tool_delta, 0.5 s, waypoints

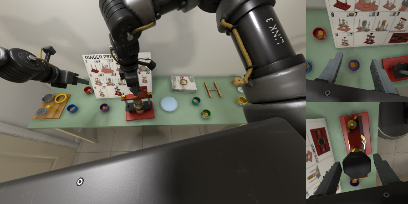R -87 383 315, 0 100 0, 19 0 -98, 61. L -352 370 344, 11 85 52, 98 0 -22, 53. Base. Camera 648, 0 85 52, 100 0 0

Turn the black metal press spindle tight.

R501500501500500381500 L500500501 B500500500
